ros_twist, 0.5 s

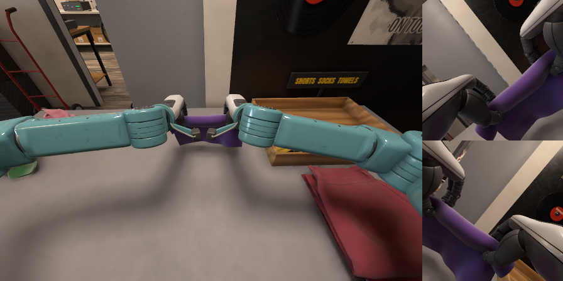R 612 -54 977, 47 10 -87, 88 1 48, 16, tips 15 30 125, 21 61 126, 4 60 126. L 611 88 975, 48 -9 -88, -88 -2 -48, 17, tips 16 -29 125, 21 -60 126, 4 -61 126. Base. Head 0 43. Camera 186 0 1283, 73 0 -68, 0 -100 0

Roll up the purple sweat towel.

right_twist: {linear: {x: 0.015, y: -0.012, z: 0.016}, angular: {x: -0.01, y: -0.08, z: -0.01}}
right_gripper: {position: 0.001}
right_thumb: {thumb_x: 0.000, thumb_y: 0.000, thumb_z: 0.000}
right_index: {index_x: 0.000, index_y: 0.000, index_z: 0.000}
right_middle: {middle_x: 0.000, middle_y: 0.000, middle_z: 0.000}
left_twist: {linear: {x: 0.016, y: -0.013, z: 0.017}, angular: {x: 0.00, y: -0.09, z: -0.01}}
left_gripper: {position: 0.002}
left_thumb: {thumb_x: 0.000, thumb_y: 0.000, thumb_z: 0.000}
left_index: {index_x: 0.000, index_y: 0.000, index_z: 0.000}
left_middle: {middle_x: 0.000, middle_y: 0.000, middle_z: 0.000}
cmd_vel: {linear: {x: 0.000, y: 0.000}, angular: {z: 0.000}}
head: {pan: 0.00, tilt: 0.00}
